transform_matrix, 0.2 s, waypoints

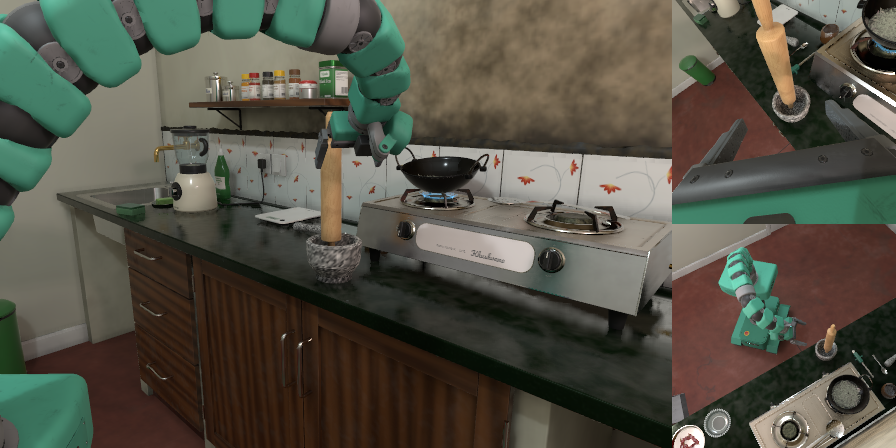R 475 528 289, -20 74 -64, 97 26 0, 110. Camera 436 -374 380, 1 97 -23, 100 -2 0
matrix: -0.164 0.966 -0.200 0.475 0.619 0.258 0.742 0.528 0.768 -0.002 -0.641 0.289; gripper: 0.110

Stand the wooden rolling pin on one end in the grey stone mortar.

done
